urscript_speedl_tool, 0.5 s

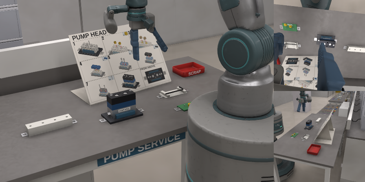R -9 432 1336, 0 100 0, -96 0 -29, 90. Base. Camera 675, -1 39 92, 100 3 0

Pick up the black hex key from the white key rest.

speedl(in_tool([-0.075, -0.109, 0.059, -0.38, 0.33, 0.46]), a=5)
rq_move(118)
set_base([-0.001, 0.000, 0.000])
